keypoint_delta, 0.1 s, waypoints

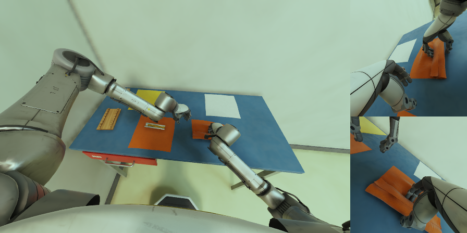R 226 644 374, 0 100 0, 10 0 99, 49, tips 13 18 134, 25 83 136, 7 84 135, -11 84 131. L 48 585 453, -1 100 -1, -82 -1 -57, 41, tips 14 -22 134, 25 -80 136, 7 -79 136, -11 -80 132. Base. Head 6 50. Camera 795, 0 77 64, 100 0 0

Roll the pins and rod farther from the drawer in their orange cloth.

R500490500500500496500500504t500500500i500500500m500501500r500500500 L501499500503500502496500497t500500500i500500500m500501500r500501500 B500500500 E500500
